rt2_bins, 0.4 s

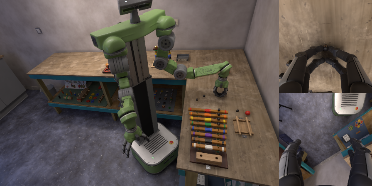R 387 -361 145, 0 0 -100, 0 100 0, 126, tips 18 -74 147, 18 74 147, -18 74 147, -18 -74 147. L 390 446 15, 0 0 -100, 88 47 0, 11, tips 18 14 146, 18 -13 146, -18 -8 144, -18 8 144. Base. Camera 906 -571 955, -68 39 -62, 60 79 -15

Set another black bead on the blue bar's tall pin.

0 128 128 128 128 128 128 0 128 128 128 128 128 128 128 128 128 128 128 128 128 128 144 128 128 128 255 128 128 128 128 128 128 128 128 128 128 128 128 128 128 128
